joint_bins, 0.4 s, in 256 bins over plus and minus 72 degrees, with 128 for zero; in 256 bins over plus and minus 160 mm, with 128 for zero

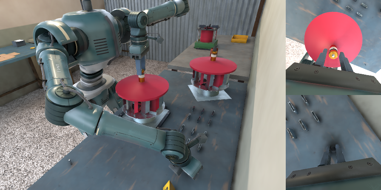R joints 74 37 -100 62 -70 50 -55, 586 -209 17, 15 40 -90, 94 -35 0, 16. L joints 107 16 -91 121 -74 85 117, 283 0 258, 0 0 -100, 21 -98 0, 40. Torso joints 405. Base. Camera 663 -596 561, -46 72 -52, 86 51 -6

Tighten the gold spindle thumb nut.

128 128 128 128 128 128 128 0 135 129 123 130 131 121 203 92 128 128 128 128
